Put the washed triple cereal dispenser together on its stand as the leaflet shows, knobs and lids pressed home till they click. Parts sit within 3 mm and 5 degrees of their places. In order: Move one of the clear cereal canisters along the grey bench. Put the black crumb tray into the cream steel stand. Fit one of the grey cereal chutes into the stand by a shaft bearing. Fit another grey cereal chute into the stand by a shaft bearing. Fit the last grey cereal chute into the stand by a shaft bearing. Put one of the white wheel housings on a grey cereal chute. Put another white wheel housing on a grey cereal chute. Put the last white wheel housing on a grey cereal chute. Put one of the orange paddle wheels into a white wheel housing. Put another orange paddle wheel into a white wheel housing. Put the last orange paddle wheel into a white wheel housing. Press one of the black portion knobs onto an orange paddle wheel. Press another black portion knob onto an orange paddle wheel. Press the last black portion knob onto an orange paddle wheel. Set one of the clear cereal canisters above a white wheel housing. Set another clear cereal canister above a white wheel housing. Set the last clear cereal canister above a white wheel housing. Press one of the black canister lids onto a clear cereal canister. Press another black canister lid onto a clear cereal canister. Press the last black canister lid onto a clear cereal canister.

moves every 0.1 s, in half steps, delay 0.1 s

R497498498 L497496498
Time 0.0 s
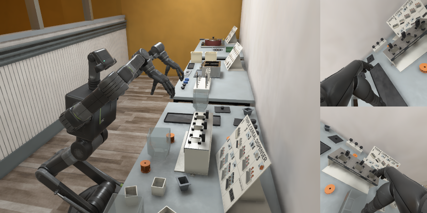C523 R499609554500600500595500469096t515488623i521606624m504606625r487607622l472604602e449573487 L517616643500600500405500531096t515512623i521394624m504394625r487393622l472396602e450613696

hold
R496500499506500502500 L498498499
R493504500514502505500 L498498499
R491506498520504510500
R487508498529506514500e500518470
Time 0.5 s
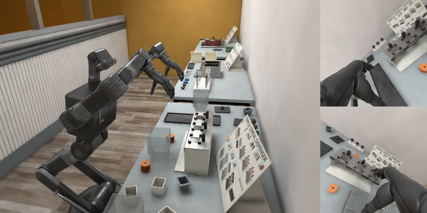C523 R498610554496600508595506468096t515488623i521606624m504606625r487607622l472604602e449575484 L517616643500600500405500531096t515512623i521394624m504394625r487393622l472396602e450613696

R481508499539508518500e497524460
R476508499548510523500e497534450
R473504500554514528500e496542445
R472494497563518532500e489546437
R469486495570522537500e485556432
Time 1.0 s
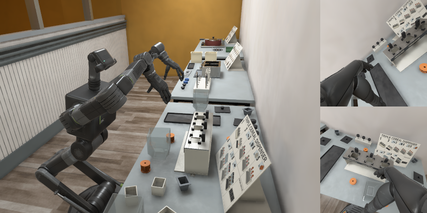C523 R493611556481588544588536468096t515488623i521606624m504606625r487607622l472604602e448582475 L517616643500600500405500531096t515512623i521394624m504394625r487393622l472396602e450612696

R468474486574524542500e479564427
R468462479579528548500e471572424
R472448467584532554500e458574422
R476440452587536561500e449576425
R481428434589538565500e436580425
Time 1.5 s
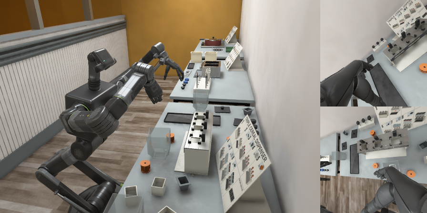C523 R486600553474528592556582491096t515488623i521606624m504606625r487607622l472604602e442598455 L517616643500600500405500531096t515512623i521394624m504394625r487393622l472396602e450613696

R490424413592540570500e423584429
R498422392593540576500e411580435
R503426371594540579500e400572444
R507436356594538582500e388562453
R507448342594536584500e380552461
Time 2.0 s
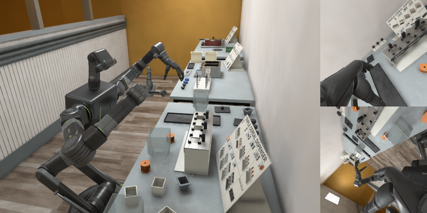C523 R487577523525443578499581559096t515488623i521606624m504606625r487607622l472604602e415620436 L517616643500600500405500531096t515512623i521394624m504394625r487393622l472396602e450613696

R506464330596534586500
R503480324597532584500
R498496327595530580500
R491512334595530577500
R484526349591528575500
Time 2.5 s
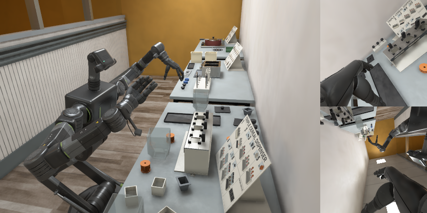C523 R491573482580443517487511599096t515488623i521606624m504606625r487607622l472604602e389626431 L517616643500600500405500531096t515512623i521394624m504394625r487393622l472396602e450613696

R478538362589528571500
R473544381587526564500e395454532
R469550400587528561500e405442534
R466554421582528558500e419428540
R465556437577528554500
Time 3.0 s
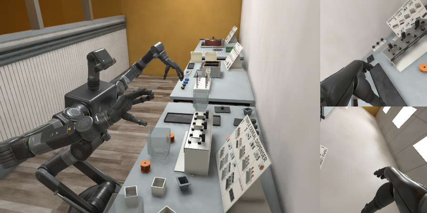C523 R485586449596506473526441576096t515488623i521606624m504606625r487607622l472604602e360616437 L517616643500600500405500531096t515512623i521394624m504394625r487393622l472396602e450613696

R463552453572530548500
R464554468567530544500
R466552482561530542500
R468550489555530540500
R470546497548530536500
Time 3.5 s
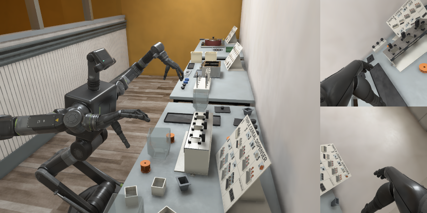C523 R474604439571565472570431517096t515488623i521606624m504606625r487607622l472604602e346592450 L517616643500600500405500531096t515512623i521394624m504394625r487393622l472396602e450613696

R470542503543528532500
R474538508537526527500e500444537
R478532509532522524500e504448535
R483528510526518519500e506458529
R486522509520516517500e508464523
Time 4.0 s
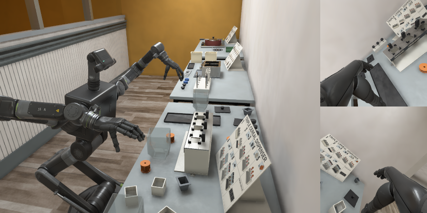C523 R468614441550585482584448483096t515488623i521606624m504606625r487607622l472604602e346581458 L517616643500600500405500531096t515512623i521394624m504394625r487393622l472396602e450613696

R488516506513512512500e505474516
R492510504510508507500
R496506502505504504500
hold
hold
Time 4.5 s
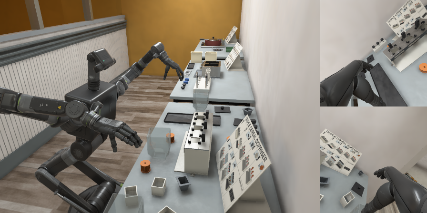C523 R465617442541590487586456472096t515488623i521606624m504606625r487607622l472604602e347575461 L517616643500600500405500531096t515512623i521394624m504394625r487393622l472396602e450613696

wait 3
Ri501500500r500492501l500498501
Ri502500500m501500500r500462496l502480507
Ri502500500m502500500r502437471l505449498
Rm502500500r502447450l507438471
Rr502475452l505459452
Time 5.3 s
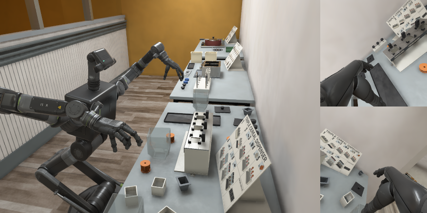C523 R465617442541590486586456472096t515488623i523606624m505606625r488552605l475565607e347575462 L517616643500600500405500531096t515512623i521394624m504394625r487393622l472396602e450613696

Rr501496474l502486463
Rl500501486
Rr500500498l501500498
Rr500500498l501500498 B500502501
B500508504
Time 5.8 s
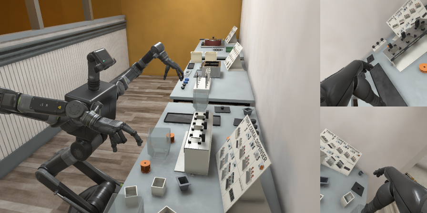C523 R465617443542590486586456472096t515488623i523606624m506606625r490540567l479538563e347575462 L517616643500600500405500531096t515512623i521394624m504394625r487393622l472396602e450613697

B499516509
Rl500501499 B498525513
B498533517
Rl500501499 B498540521
B497547525
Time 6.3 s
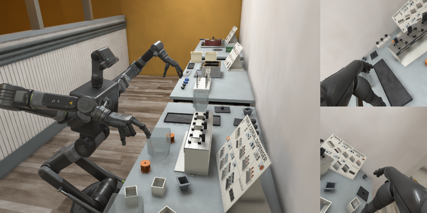C523 R474617458542590488587456476096t515488623i523606624m506606625r490540566l479539561e353575470 L517616660500600500404500527096t515512623i521394624m504394625r487393622l472396602e448613708

Rl500500499 B496554529
B496559531
B496561533
B495564534
B494567536
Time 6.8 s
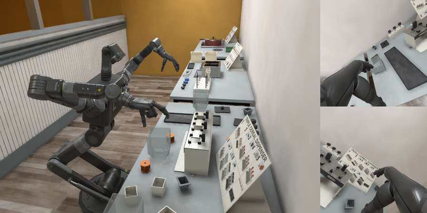C523 R493617498543590493589456486096t515488623i523606624m506606625r490540566l479539560e371575495 L512616704500600500401500516096t515512623i521394624m504394625r487393622l472396602e439613742

B495567535
B495568536
B495566535
B495562533
B496559531
